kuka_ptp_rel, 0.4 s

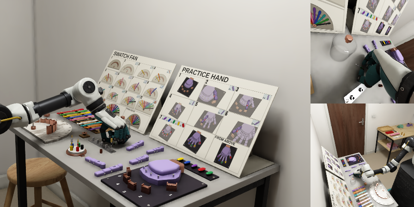R joints 31 1 74 -28 -78 51, 580 -319 -2, 0 0 -100, 62 -78 0, 7, tips 17 31 106, 18 63 108, 7 43 74, -10 40 66, -21 39 60. Torso joints 320. Base. Camera -200 -1371 509, 65 71 -26, 75 -66 5

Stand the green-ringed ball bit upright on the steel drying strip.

PTP_REL {A1 -0.16, A2 0.05, A3 -0.15, A4 0.02, A5 0.28, A6 0.14}
GRIP(7.2)
